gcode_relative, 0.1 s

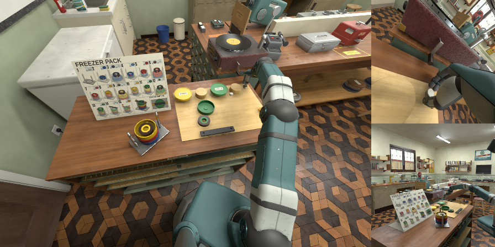R 813 213 845, 0 0 -100, 97 25 0, 27, tips 15 26 125, 21 68 125, 4 68 125. Base. Head 30 56. Camera 2 208 1421, 49 28 -83, 49 -87 0

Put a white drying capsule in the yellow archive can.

G91 G1 X0.0 Y0.0 Z0.0 A0.0 B0.0 C0.0 S17.5
